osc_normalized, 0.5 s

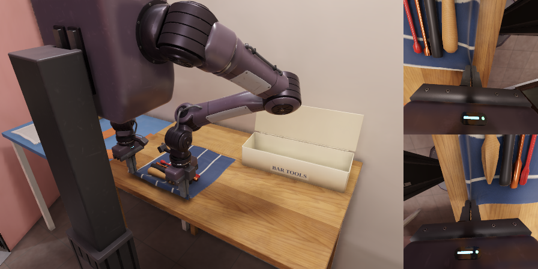R 172 -68 35, 0 0 -100, 100 3 0, 2. L 160 186 37, 0 0 -100, -100 -3 0, 2. Base. Camera -359 -604 659, 68 56 -48, 62 -78 -5

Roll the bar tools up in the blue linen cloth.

[0.001, -0.001, 0.013, 0.000, 0.000, 0.000, 1.00, 0.000, -0.005, 0.012, 0.000, 0.000, 0.000, 0.97, 0.000, 0.000, 0.000]
